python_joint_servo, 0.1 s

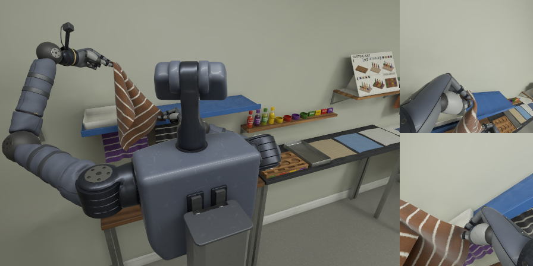R joints 49 40 -53 118 -1 -40 134, 600 -40 1368, 45 88 -14, 88 -41 23, 0, tips 15 41 126, 16 54 126, 6 45 63, -10 43 56, -22 42 51. L joints 94 42 -43 81 96 -67 56, 603 144 1624, 3 -87 -49, -99 5 -16, 0, tips 14 -41 124, 17 -52 126, 6 -45 63, -11 -43 56, -22 -42 51. Torso joints 923. Base. Camera -455 174 1816, 83 -32 -45, -37 -93 -1
right.servo_j([0.851, 0.707, -0.918, 2.066, -0.016, -0.692, 2.340])
right.gripper.move(0.000)
right.move_thumb(0.015, 0.041, 0.126)
right.move_index(0.016, 0.054, 0.126)
right.move_middle(0.006, 0.045, 0.063)
right.move_ring(-0.010, 0.043, 0.056)
right.move_little(-0.022, 0.042, 0.051)
left.servo_j([1.640, 0.731, -0.748, 1.415, 1.683, -1.176, 0.969])
left.gripper.move(0.000)
left.move_thumb(0.014, -0.041, 0.124)
left.move_index(0.017, -0.052, 0.126)
left.move_middle(0.006, -0.045, 0.063)
left.move_ring(-0.011, -0.043, 0.056)
left.move_little(-0.022, -0.042, 0.051)
torso.move(0.923)
base.move(0.000, 0.000, 0.000)

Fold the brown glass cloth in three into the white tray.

right.servo_j([0.851, 0.790, -0.900, 2.083, 0.039, -0.658, 2.323])
right.move_thumb(0.016, 0.055, 0.121)
right.move_index(0.018, 0.040, 0.122)
right.move_ring(-0.011, 0.043, 0.055)
right.move_little(-0.021, 0.041, 0.051)
left.servo_j([1.603, 0.746, -0.753, 1.473, 1.656, -1.142, 0.995])
left.move_thumb(0.016, -0.051, 0.122)
left.move_index(0.018, -0.041, 0.122)
left.move_little(-0.021, -0.042, 0.051)
